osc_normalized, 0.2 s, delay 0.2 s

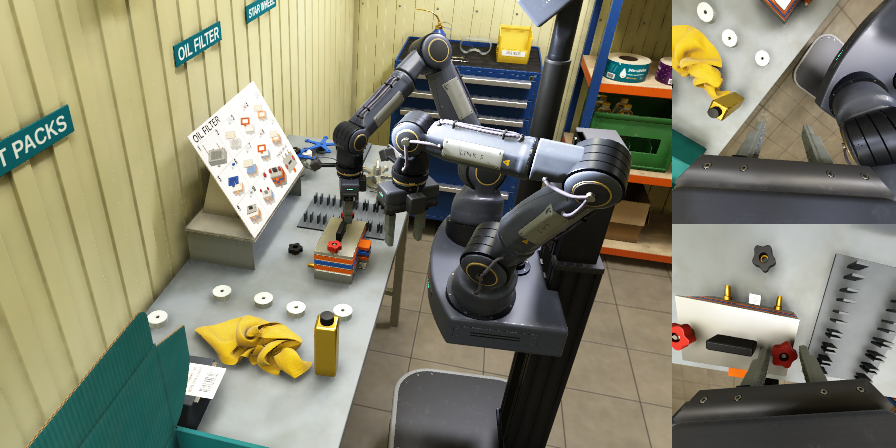R 409 -66 113, 1 0 -100, 19 -98 0, 43. L 251 269 280, 1 0 -100, -87 -49 -1, 52. Base. Camera 244 1238 918, 12 -83 -54, -99 -16 2

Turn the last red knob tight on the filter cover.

[0.000, 0.000, 0.000, 0.000, 0.001, -0.159, 0.57, 0.000, 0.000, 0.000, 0.000, 0.000, 0.000, 0.06, 0.000, 0.000, 0.000]
